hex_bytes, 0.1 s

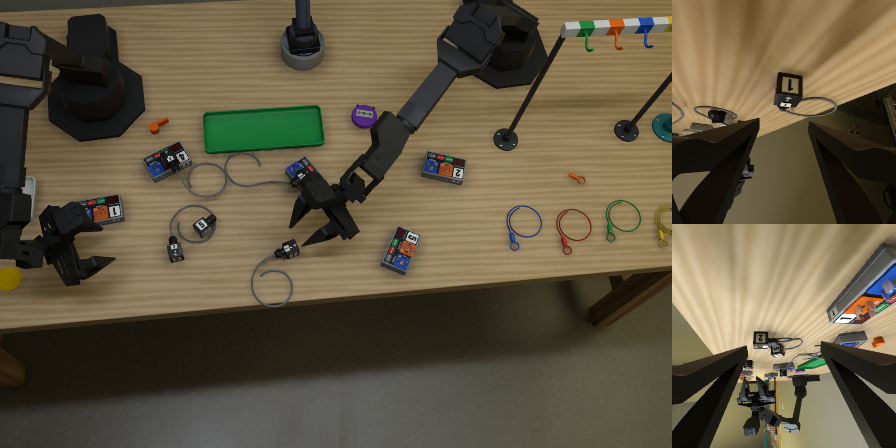R -353 1328 524, 63 70 34, -46 -2 89, 66. L 18 1345 563, -65 64 -41, 54 1 -84, 44. Camera 1412, 6 92 40, 100 -7 0

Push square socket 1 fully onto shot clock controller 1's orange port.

8699167708227B880E00480080080080080080054D
